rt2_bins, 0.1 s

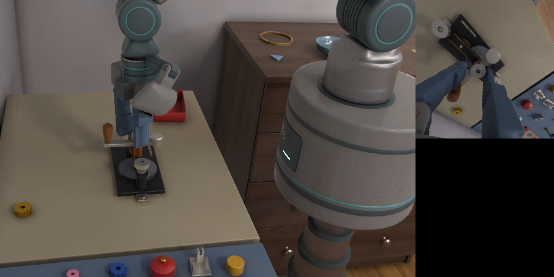R 505 112 99, -4 5 -100, -61 79 6, 36. Base. Camera 523 991 652, -15 -84 -52, -99 11 10

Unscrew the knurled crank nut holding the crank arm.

0 131 127 128 130 128 86 156 128 128 128
